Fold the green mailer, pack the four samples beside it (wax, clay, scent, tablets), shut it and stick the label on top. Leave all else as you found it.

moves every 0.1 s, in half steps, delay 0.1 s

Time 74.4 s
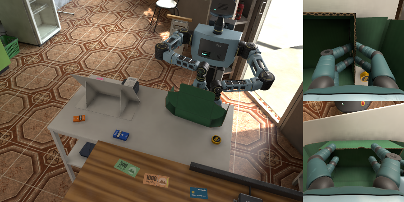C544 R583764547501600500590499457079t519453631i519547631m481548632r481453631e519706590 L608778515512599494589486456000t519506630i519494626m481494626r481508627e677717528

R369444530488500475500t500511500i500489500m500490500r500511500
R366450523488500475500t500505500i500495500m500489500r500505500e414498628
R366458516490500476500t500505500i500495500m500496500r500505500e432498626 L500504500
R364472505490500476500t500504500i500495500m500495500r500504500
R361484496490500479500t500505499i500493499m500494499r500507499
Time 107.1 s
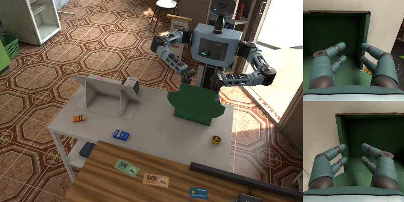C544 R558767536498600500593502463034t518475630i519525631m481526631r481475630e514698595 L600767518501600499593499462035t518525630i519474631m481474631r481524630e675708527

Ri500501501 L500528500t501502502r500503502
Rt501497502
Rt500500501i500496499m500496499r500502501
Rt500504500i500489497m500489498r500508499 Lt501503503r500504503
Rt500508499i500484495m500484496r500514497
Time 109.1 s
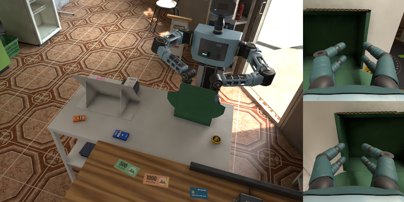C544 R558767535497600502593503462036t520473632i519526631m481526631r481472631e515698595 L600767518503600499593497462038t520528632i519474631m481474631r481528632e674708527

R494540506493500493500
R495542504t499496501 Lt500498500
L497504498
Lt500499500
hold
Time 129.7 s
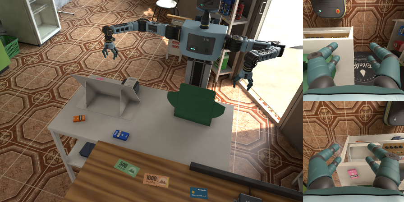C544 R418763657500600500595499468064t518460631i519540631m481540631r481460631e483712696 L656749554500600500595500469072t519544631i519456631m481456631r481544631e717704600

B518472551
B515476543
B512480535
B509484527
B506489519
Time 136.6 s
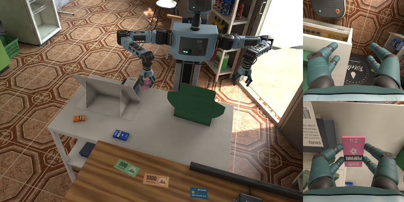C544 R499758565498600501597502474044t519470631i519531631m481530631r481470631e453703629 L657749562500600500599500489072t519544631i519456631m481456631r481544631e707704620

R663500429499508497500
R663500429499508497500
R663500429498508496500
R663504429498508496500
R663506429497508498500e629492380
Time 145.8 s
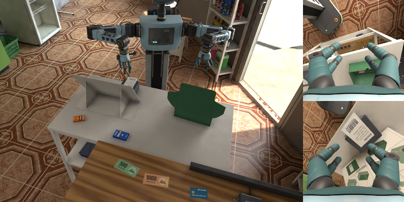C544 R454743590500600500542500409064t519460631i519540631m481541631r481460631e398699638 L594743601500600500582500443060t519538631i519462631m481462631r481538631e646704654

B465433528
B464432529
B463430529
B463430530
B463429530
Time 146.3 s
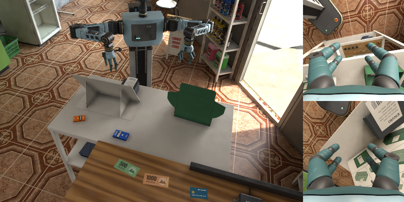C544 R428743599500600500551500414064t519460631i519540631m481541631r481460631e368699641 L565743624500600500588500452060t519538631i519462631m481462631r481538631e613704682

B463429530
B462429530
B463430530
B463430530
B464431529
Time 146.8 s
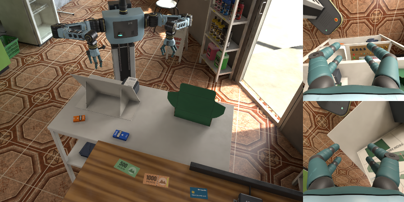C544 R399743605500600500560500420064t519460631i519540631m481541631r481460631e335699640 L534743645500600500592500461060t519538631i519462631m481462631r481538631e574704707

B464432528
B465434528
B466435527
B467437527
B468440526
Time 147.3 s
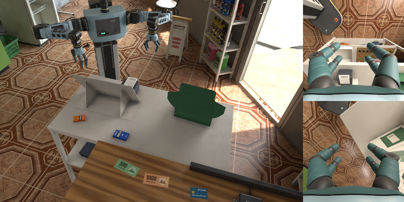C544 R372743608500600500568500426064t519460631i519540631m481541631r481460631e305699636 L502743661500600500596500471060t519538631i519462631m481462631r481538631e536704727

B469442525
B470445523
B472448522
B474451521
B475454520
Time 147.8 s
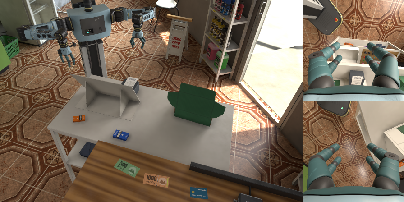C544 R349743608500600500574500432064t519460631i519540631m481541631r481460631e279699631 L474743672500600500598500479060t519538631i519462631m481462631r481538631e501704741

B477457518
B479461516
B481464515
B483469514
B485473512
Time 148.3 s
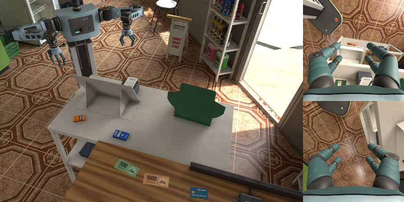C544 R333743607500600500578500437064t519460631i519540631m481541631r481460631e261699625 L453743678500600500599500485060t519538631i519462631m481462631r481538631e475704750

B487477509
B489481508
B492485506
B494490505
B497494502
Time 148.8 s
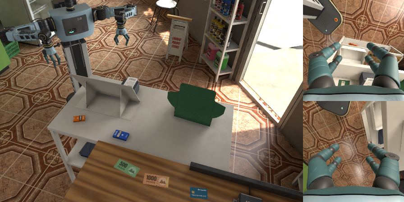C544 R324743606500600500580500439064t519460631i519540631m481541631r481460631e251699622 L443743681500600500599500488060t519538631i519462631m481462631r481538631e461704753

hold
hold
hold
hold
hold
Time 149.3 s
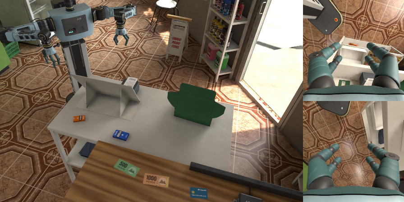C544 R324743606500600500580500440064t519460631i519540631m481541631r481460631e250699621 L442743681500600500599500488060t519538631i519462631m481462631r481538631e460704754

hold
hold
hold
hold
B500498502
B500494504
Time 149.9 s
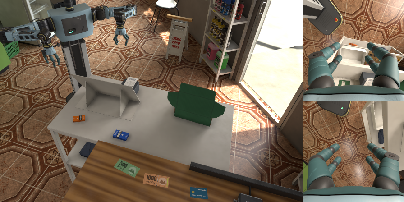C544 R324743606500600500580500440064t519460631i519540631m481541631r481460631e250699621 L442743681500600500599500488060t519538631i519462631m481462631r481538631e460704754

B499490507
B499487509
B499484512
B499480514
B499476517
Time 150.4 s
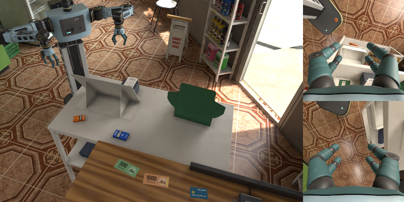C544 R322743603500600500582500442064t519460631i519540631m481541631r481460631e248699616 L438743682500600500600500491060t519538631i519462631m481462631r481538631e454704755

B499473519
B499470521
B499467523
B499464526
B499461529
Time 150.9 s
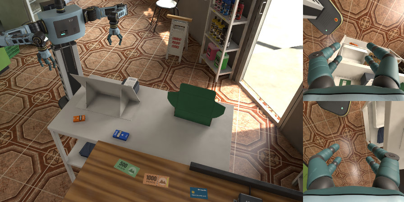C544 R318743594500600500586500448064t519460631i519540631m481541631r481460631e243699603 L428743682500600500600500499060t519538631i519462631m481462631r481538631e440704755

B498458531
B498454533
B498451534
B499449536
B499447538
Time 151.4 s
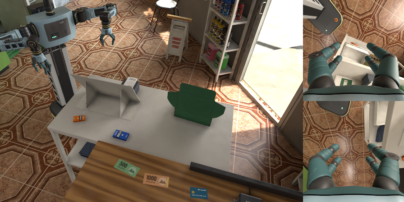C544 R313743581500600500591500458064t519460631i519540631m481541631r481460631e238699582 L412743681500600500599500510060t519538631i519462631m481462631r481538631e416704755

B499444541
B499441543
B499438544
B499436545
B498435547
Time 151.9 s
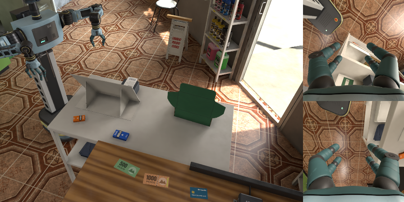C544 R309743563500600500596500472064t519460631i519540631m481541631r481460631e235699553 L393743676500600500597500525060t519538631i519462631m481462631r481538631e386704751

B499433548
B499431550
B499429551
B499428552
B499426553
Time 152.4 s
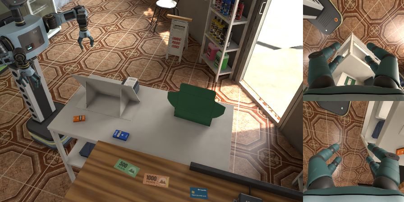C544 R308743542500600500599500490064t519460631i519540631m481541631r481460631e237699519 L370743667500600500591500542060t519538631i519462631m481462631r481538631e351704740

B499425554
B499424554
B499423555
B499422556
B499421557
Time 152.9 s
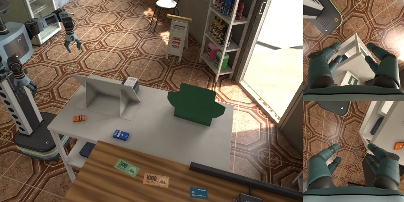C544 R311743518500600500600500509064t519460631i519540631m481541631r481460631e245699482 L348743653500600500581500558060t519538631i519462631m481462631r481538631e315704721

B500421556
B500421556
B499421557
B499421557
B499421557
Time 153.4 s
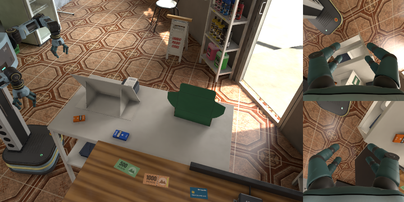C544 R320743494500600500596500529064t519460631i519540631m481541631r481460631e262699446 L328743634500600500568500574060t519538631i519462631m481462631r481538631e283704694

B499421556
B499421556
B500422556
B500423556
B499424555
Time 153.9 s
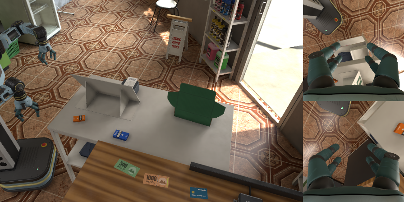C544 R332743472500600500588500548064t519460631i519540631m481541631r481460631e285699414 L312743611500600500552500586060t519538631i519462631m481462631r481538631e256704661

B499425553
B499427552
B499428552
B499430551
B499431550
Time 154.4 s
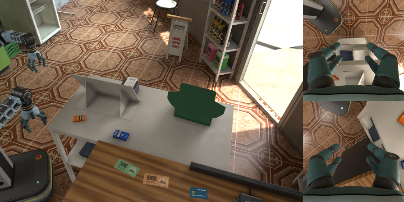C544 R348743455500600500577500563064t519460631i519540631m481541631r481460631e313699389 L302743588500600500535500594060t519538631i519462631m481462631r481538631e237704625

B499433548
B499435547
B499437545
B498439543
B498441542
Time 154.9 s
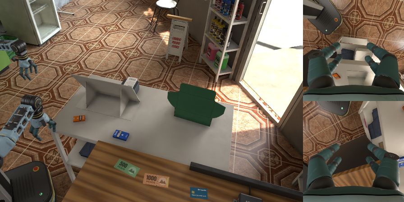C544 R364743442500600500566500575064t519460631i519540631m481541631r481460631e341699371 L297743565500600500518500598060t519538631i519462631m481462631r481538631e227704591

B499444540
B499447538
B499449536
B498452535
B499455533
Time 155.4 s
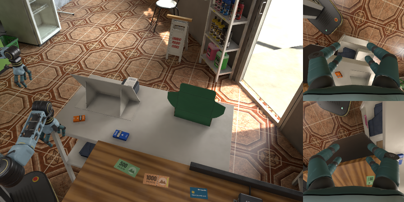C544 R379743434500600500555500584064t519460631i519540631m481541631r481460631e367699360 L296743547500600500505500600060t519538631i519462631m481462631r481538631e222704562

B499458530
B499461528
B498464526
B498467523
B499471521
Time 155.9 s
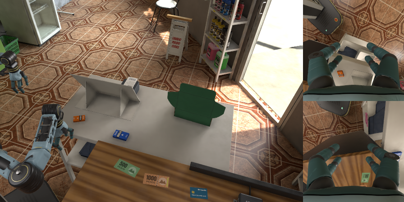C544 R391743429500600500546500589064t519460631i519540631m481541631r481460631e387699354 L296743533500600500494500600060t519538631i519462631m481462631r481538631e222704539

B499474519
B499477516
B499481513
B499485511
B499488509
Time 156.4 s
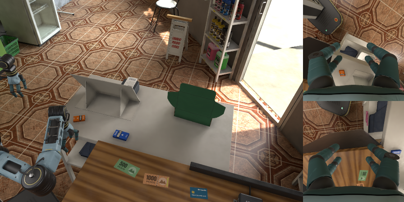C544 R398743427500600500540500591064t519460631i519540631m481541631r481460631e399699351 L298743524500600500489500599060t519538631i519462631m481462631r481538631e223704526

B500491507
B500494504
hold
hold
hold
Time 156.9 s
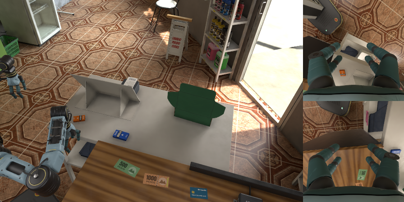C544 R400743426500600500539500592064t519460631i519540631m481541631r481460631e404699351 L298743522500600500487500599060t519538631i519462631m481462631r481538631e223704521

hold
hold
hold
B502500501
B511499506
B524499514
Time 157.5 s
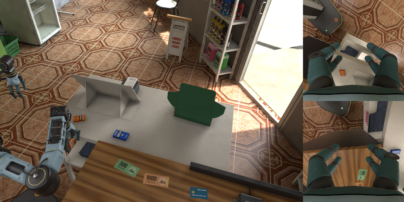C544 R400743427500600500539500592064t519460631i519540631m481541631r481460631e404699351 L298743522500600500487500599060t519538631i519462631m481462631r481538631e223704522

B535498520
B537498520
B529498515
B515500508
hold
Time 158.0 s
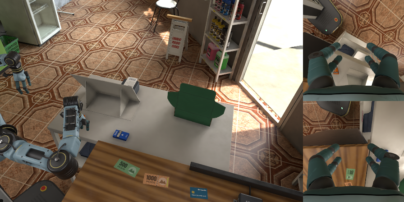C544 R410744445499600499534501594064t519460631i519540631m481541631r481460631e417699368 L303744535499600499481501598060t519538631i519462631m481462631r481538631e227704528

hold
hold
hold
hold
hold
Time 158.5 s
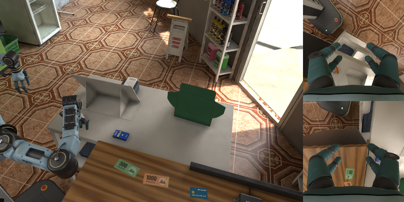C544 R409743444500600500533500594064t519460631i519540631m481541631r481460631e418699369 L301743533500600500481500598060t519538631i519462631m481462631r481538631e227704529

hold
hold
hold
hold
hold
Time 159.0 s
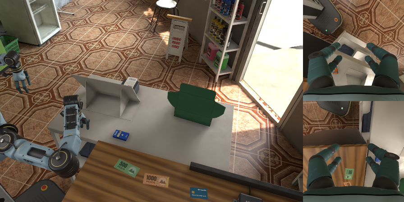C544 R409743444500600500533500594064t519460631i519540631m481541631r481460631e418699369 L301743534500600500481500598060t519538631i519462631m481462631r481538631e227704529

R528510519t500497500i500503500m500503500r500497500 L548508486
R558520536 L595518470
R582530553m500502500 L637526457
R592534560 L655530455
R594534561 L657530453e658512534
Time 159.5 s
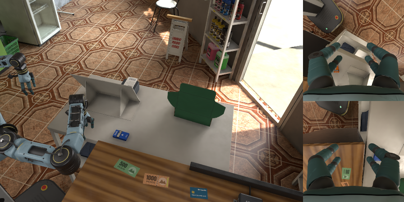C544 R416746449500600500533501594069t519458631i519542631m481543631r481458631e419698374 L313745531499600500481500598060t519538631i519462631m481462631r481538631e239706534

R590532560 L655530452e659508518
R590532560 L652530450e658506502
R590532560502498497500 L653530451e658504488
R591532561e509502580 L655530452
R590534560e505502583 L657530453
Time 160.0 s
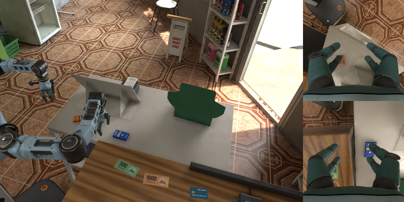C544 R435752462499600499533501594069t519457631i519543631m481543631r481457631e422698387 L345752522498600499481500598060t519538631i519462631m481462631r481538631e271707538

R583534556 L654528454
R570542547 L649532453
R555548537 L632540458
R540556527 L608552464
R524564518 L571572478
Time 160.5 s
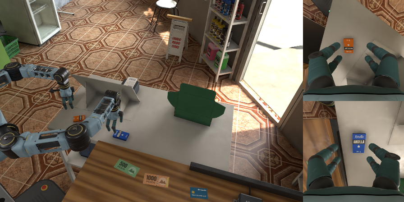C544 R452761473499600500532501595069t519457631i519543631m481543631r481457631e423700402 L376758514498600499481500598060t519538631i519462631m481462631r481538631e301708527

R511564509 L534584489
R499548504 L508568498
hold
R496508499
hold
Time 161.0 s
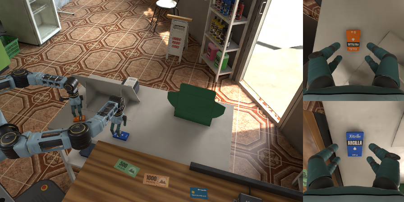C544 R455772476500600500532500595069t519457631i519543631m481543631r481457631e422704407 L385772511499600500481500598060t519538631i519462631m481462631r481538631e309714521

hold
hold
hold
hold
R494496501 L496498502
R493496503
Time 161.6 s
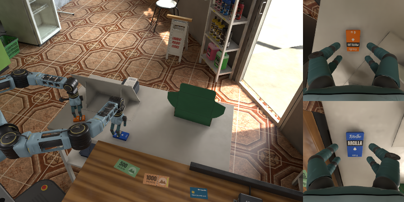C544 R455772475500600500532500595069t519457631i519543631m481543631r481457631e422705407 L385772511500600500481500598060t519538631i519462631m481462631r481538631e309715521

hold
L497500501
hold
R497498498
hold
R498506499 L496508499
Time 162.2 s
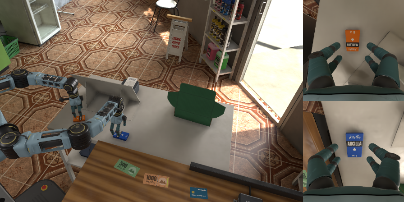C544 R455772476500600500532500595069t519457631i519543631m481543631r481457631e422705407 L385772511500600500481500598060t519538631i519462631m481462631r481538631e309715521

R503530499 L493532496501498498500
R507552500 L493554496501496498500
R507562500 L494562494
R504560498e497524522 L495560497
R501554498e494518516 L495552497500498500500
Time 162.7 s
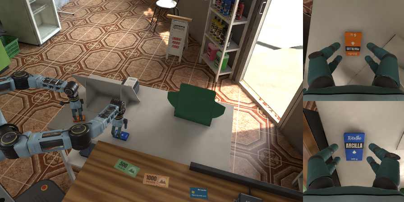C544 R456780476500600500532500595069t519457631i519543631m481543631r481457631e422708408 L385780511500600500479500598060t519538631i519462631m481462631r481538631e308718521

R497542498 L494542498
R497526498 L496526499
hold
hold
hold
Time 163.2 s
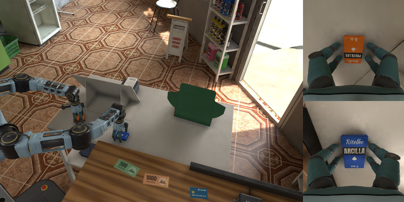C544 R456787476500600500532500595069t519457631i519543631m481543631r481457631e421710410 L385787510500600500479500598060t519538631i519462631m481462631r481538631e309722519

hold
Rt500506500i500495500m500495500r500505500 Lt500495500i500505500m500505500r500495500
hold
Ri500495500m500495500r500505500 Lt500495500i500505500m500505500r500495500
Rt500505500i500495500m500495500r500505500 Lt500495500i500505500m500505500r500495500
Rt500505500i500495500m500495500r500505500 Lt500495500i500505500m500505500r500495500
Rt500505500i500495500m500495500r500505500 Lt500495500i500505500m500505500r500495500
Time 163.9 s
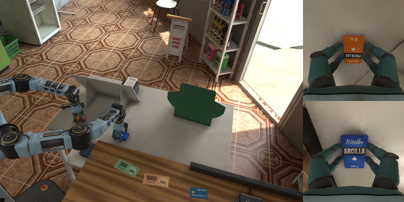C544 R456787476500600500532500595058t519464631i519538631m481538631r481462631e421710410 L385787510500600500479500598049t519532631i519467631m481467631r481533631e309722519

Rt500505500i500495500m500495500r500505500 Lt500495500i500505500m500505500r500495500
Rt500500501i500499500m500499500r500505500 Lt499500500i500505500m500502500r500495500
Rt500501500i500497500m500497500r500502500 Lt500498499i500503499m500503499r500497499
Rt500505499i500492499m500492499r500507499 Lt500495499i500508498m500509498r500493498
Rt500509498i500486498m500486498r500512498 Lt500491498i500512497m500514497r500488497
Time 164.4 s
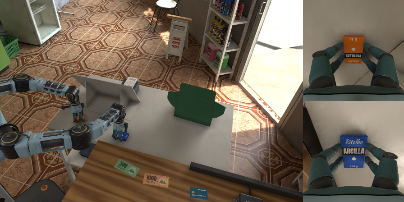C544 R456787476500600500532500595053t519466631i519535631m481535631r481466631e421710410 L385787510500600500479500598042t518529631i519471631m481470632r481529631e309722519

Rt500509498i500485497m500485497r500514497 Lt500490498i500514497m500515497r500486497
Rr500513498 Lt500491498r500487497
Ri500486498 Lm500513497
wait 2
R497474501 L496476499
R497448501 L496448499
R497408501 L497408501e499454512
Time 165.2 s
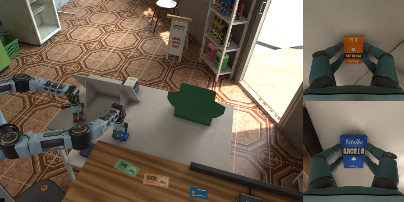C544 R456787476500600500532500595050t519468631i519534631m481533631r481467631e422710410 L385787510500600500479500598039t518528631i519472631m481472631r481528631e309722520

R494382498500498500500 L494382498500498500500
R481378492500488500500 L474376502500490500500
R462392484500478500500 L448388506500476500500
R437420475498462499500e504466452 L413412511500460500500
R417444466497448501500e504476445 L383434516500446500500
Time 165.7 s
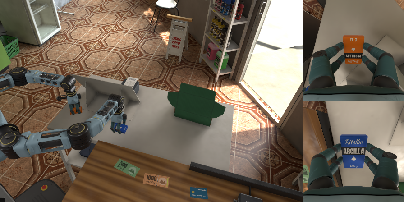C544 R454766475500600501528499596050t519468631i519534631m481533631r481467631e423702405 L382766511500600501474500597039t518528631i519472631m481472631r481528631e305712524

R403460461497438501500e501484441 L365450518499438502500
R400468459499434502500e500490440 L360454519499434502500
R398470458499434502500e497494443 L360458519499432502500
R398472458499434502500e496492449 L367460519499434502500
R398470458499434502500 L402472514499452502500
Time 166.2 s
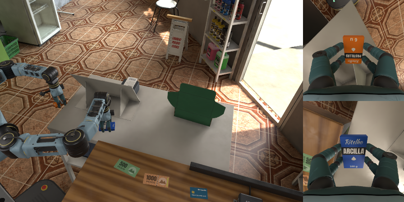C544 R437757468501600500488500599050t519468631i519534631m481533631r481467631e423699392 L357754514501600501438500578039t518528631i519472631m481472631r481528631e284709536

R398472458499432502500 L442484507
R398472458498432503500 L477494502498490503500
R401472457498432503500
R401470457498434503500
R404472460499436502500
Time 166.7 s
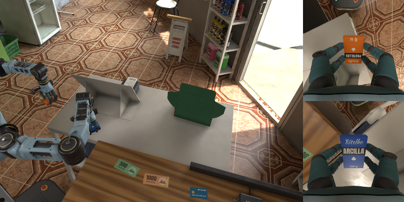C544 R417752459501600500444500583050t519468631i519534631m481533631r481467631e422698383 L345751516500600500423500563039t518528631i519472631m481472631r481528631e273708538

R428480471499454502500
R458490484
R484496494499490502500
hold
hold
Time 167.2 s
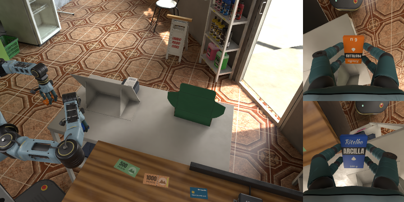C544 R404748454501600500423500564050t519468631i519534631m481533631r481467631e421698379 L345751516500600500423500563039t518528631i519472631m481472631r481528631e273708538

hold
hold
hold
B500502499
B500505496
R496498499 B501509493
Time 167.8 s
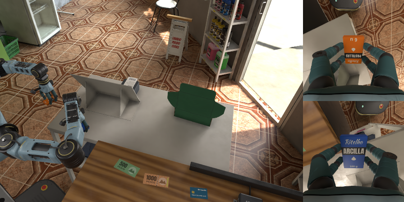C544 R405748454500600500423500563050t519468631i519534631m481533631r481467631e421698380 L345751516500600500423500563039t518528631i519472631m481472631r481528631e273708538

B501513490
B502517488
B502521484
B502524481
B502528479
